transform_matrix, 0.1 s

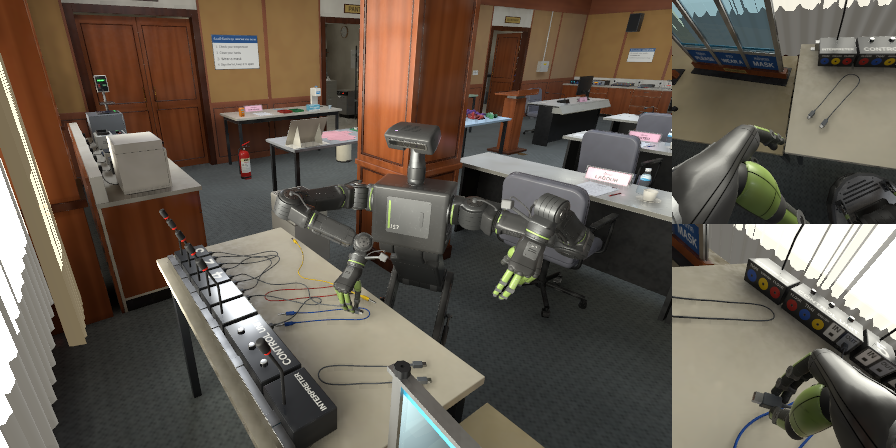R 396 -90 856, 6 16 -99, 95 -32 0, 9, tips 16 30 125, 24 54 126, 7 53 126, -10 41 57, -22 41 52. L 379 344 1079, -33 -36 -87, -93 -1 36, 96, tips 15 12 123, 23 -106 124, 6 -106 125, -10 -40 66, -21 -39 60. Base. Camera 1397 326 1642, -83 -39 -40, -43 90 0
right matrix: 0.319 0.946 0.058 0.396 0.932 -0.324 0.161 -0.090 0.172 0.003 -0.985 0.856; gripper: 0.009; thumb: 0.016 0.030 0.125; index: 0.024 0.054 0.126; middle: 0.007 0.053 0.126; ring: -0.010 0.041 0.057; little: -0.022 0.041 0.052
left matrix: 0.138 -0.934 -0.328 0.379 -0.933 -0.012 -0.359 0.344 0.331 0.356 -0.874 1.079; gripper: 0.096; thumb: 0.015 0.012 0.123; index: 0.023 -0.106 0.124; middle: 0.006 -0.106 0.125; ring: -0.010 -0.040 0.066; little: -0.021 -0.039 0.060
base: 0.000 0.000 0.000

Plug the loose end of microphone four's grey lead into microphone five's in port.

right matrix: 0.576 0.810 0.113 0.402 0.801 -0.586 0.121 -0.119 0.164 0.021 -0.986 0.870; gripper: 0.000; thumb: 0.017 0.050 0.118; index: 0.021 0.043 0.122; middle: 0.005 0.043 0.121; little: -0.021 0.041 0.052
left matrix: 0.138 -0.935 -0.328 0.379 -0.934 -0.012 -0.358 0.345 0.331 0.356 -0.874 1.078; middle: 0.005 -0.106 0.125
